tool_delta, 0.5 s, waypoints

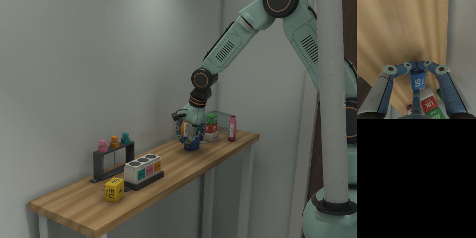R 40 439 1371, -21 95 23, -19 -27 95, 49, tips 0 -11 147, 10 6 147, -65 37 146. Camera 480, 1 25 97, 100 -3 0

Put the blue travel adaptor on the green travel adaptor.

R497500508500500500499t500500500i500500500m503498500
